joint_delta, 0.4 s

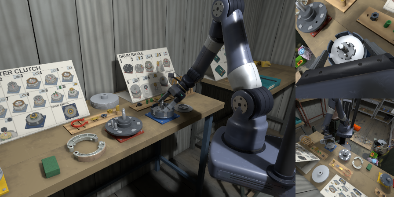R joints 40 35 113 73 46 47, 448 -126 60, 59 40 -70, 54 -84 -3, 110. Torso joints 499. Base. Camera 118 814 517, 37 -84 -39, -91 -41 1

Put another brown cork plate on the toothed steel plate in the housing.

R500466497467512547500 B500500500
